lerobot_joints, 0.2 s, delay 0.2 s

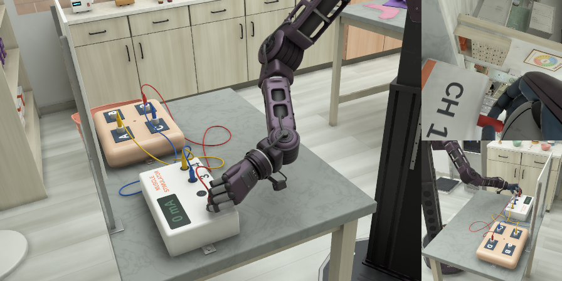R joints 26 36 -59 77 -45 -52 42, 570 -285 73, 51 -75 -43, 86 49 17, 1, tips 14 28 90, 16 46 91, 5 38 53, -8 36 47, -18 35 43. Torso joints 785. Base. Camera 1048 155 582, -66 -57 -49, -61 78 -9
{"j1.pos": 26.0, "j2.pos": 36.4, "j3.pos": -59.3, "j4.pos": 77.1, "j5.pos": -45.2, "j6.pos": -51.9, "j7.pos": 42.1, "grip.pos": 1, "thumb_x.pos": 14.0, "thumb_y.pos": 28.0, "thumb_z.pos": 90.4, "index_x.pos": 15.8, "index_y.pos": 45.8, "index_z.pos": 91.4, "middle_x.pos": 5.4, "middle_y.pos": 37.6, "middle_z.pos": 53.1, "ring_x.pos": -8.3, "ring_y.pos": 35.9, "ring_z.pos": 47.2, "little_x.pos": -18.1, "little_y.pos": 34.6, "little_z.pos": 42.8, "t1.pos": 785.4, "forward.pos": 0.0, "left.pos": 0.0, "turn_left.pos": 0.0}

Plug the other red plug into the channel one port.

{"j1.pos": 26.3, "j2.pos": 35.8, "j3.pos": -59.6, "j4.pos": 75.8, "j5.pos": -45.7, "j6.pos": -51.6, "j7.pos": 42.7, "grip.pos": 0, "thumb_x.pos": 17.2, "thumb_y.pos": 38.9, "thumb_z.pos": 85.0, "index_x.pos": 17.8, "index_y.pos": 36.1, "index_z.pos": 86.4, "middle_x.pos": 5.4, "middle_y.pos": 37.6, "middle_z.pos": 53.0, "ring_x.pos": -8.5, "ring_y.pos": 35.3, "ring_z.pos": 47.0, "little_x.pos": -17.6, "little_y.pos": 33.9, "little_z.pos": 43.5, "t1.pos": 785.8, "forward.pos": 0.0, "left.pos": 0.0, "turn_left.pos": 0.0}
